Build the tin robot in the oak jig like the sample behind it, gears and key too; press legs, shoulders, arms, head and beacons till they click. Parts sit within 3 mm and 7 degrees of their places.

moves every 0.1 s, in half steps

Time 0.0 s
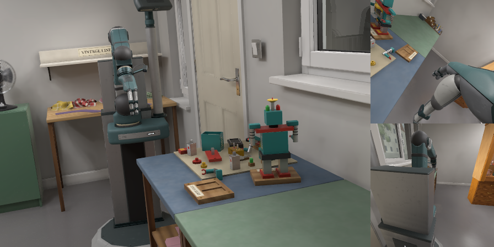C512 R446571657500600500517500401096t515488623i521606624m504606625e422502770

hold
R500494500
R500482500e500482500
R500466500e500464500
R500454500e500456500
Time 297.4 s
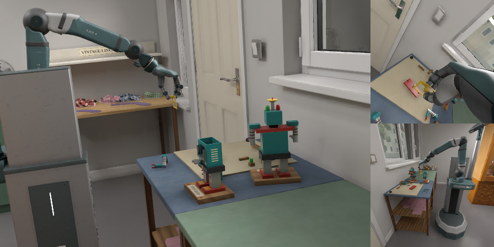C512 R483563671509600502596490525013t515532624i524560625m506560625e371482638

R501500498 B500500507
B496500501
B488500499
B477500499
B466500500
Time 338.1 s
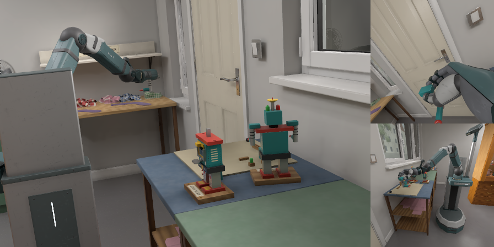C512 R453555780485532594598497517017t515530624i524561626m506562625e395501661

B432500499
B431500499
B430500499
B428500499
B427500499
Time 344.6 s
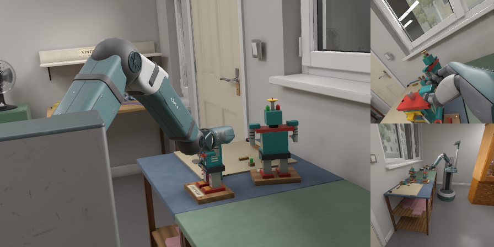C512 R519582572485530594599500515017t515530624i524562625m506562626e466512459

R500504500
R502506501
R500506500
R500504500
hold
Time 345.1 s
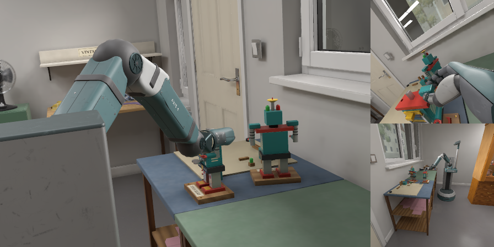C512 R519583572485530594599500515017t515530624i524562625m506562626e466512460

hold
hold
R500494500m500495497
R500488500
R498490499
hold
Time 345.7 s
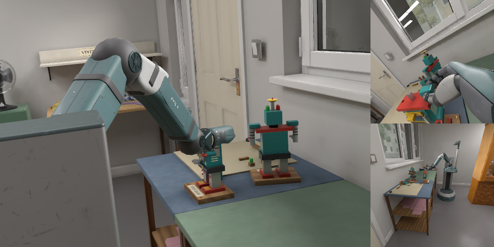C512 R519582572485530594599500515017t515529624i524562625m506562625e466512459

R500498500
hold
R500500500
R500504500501500498500
R499506502504500498500
R499508502
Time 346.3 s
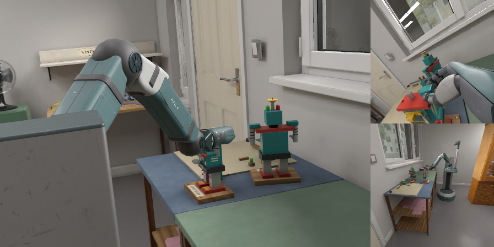C512 R519582572486529595599499515017t515529624i524562625m506562625e466512460

R500510500
hold
hold
hold
R500506500m500496499
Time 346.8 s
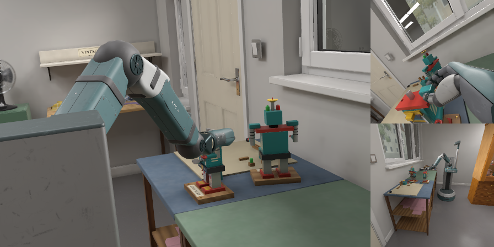C512 R519584572486528595599498515017t515529624i524562625m506562625e466513460

R500510500
hold
R500502500
R500500500
hold
Rt501508498i500496499m499497499
Rt500503500i500499500m500499500
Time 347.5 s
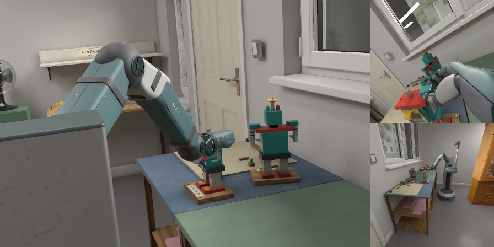C512 R519585572486528595599498515018t515529624i524562625m506562625e467514461

Rt500499500i500501500m500501500
Rt500497500i500503500m501503500
Rt500496500i500505500m500505500
hold
Rt500499500i500504500m500504500
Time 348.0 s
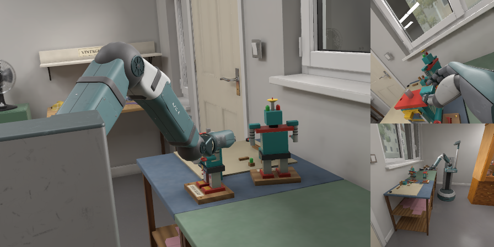C512 R519585572486528595599498515026t515525625i524567626m506567626e467514461

Rm500502500
R500496500
R500480500
R500464500
R500460500
